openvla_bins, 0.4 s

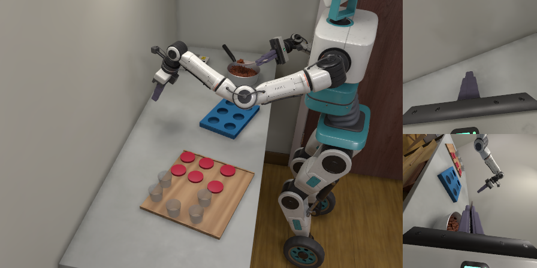R 276 -342 1952, -76 49 -42, -36 -87 -35, 3. L -188 -151 1678, -39 59 71, 42 -57 71, 0. Base. Camera 1091, 1 -78 -63

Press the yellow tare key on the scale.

134 148 133 167 98 167 0 128 128 128 128 128 128 0 128 128 128
